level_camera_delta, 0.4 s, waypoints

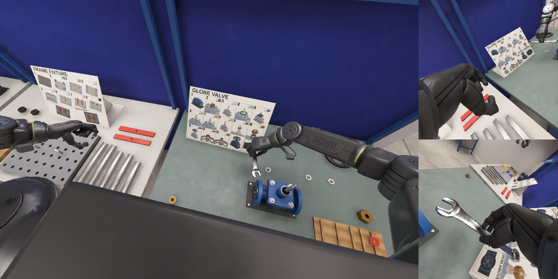R 206 639 302, -4 100 -1, -99 -3 10, 12, tips 12 25 104, 20 50 105, 4 50 104, -8 36 47, -18 35 42. L -415 475 278, 39 92 -8, -52 14 -84, 15, tips 14 -20 90, 14 -59 92, 6 -36 62, -8 -34 55, -18 -33 50. Base. Head 13 59. Camera 794, 0 86 51, 100 0 0

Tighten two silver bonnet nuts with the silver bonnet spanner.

R586501507500511499488t501520493i498491497m501491496r500500500l501499501 L500500500500500500501t500501501i499499500m500500500r500500500l500500499 B500500500
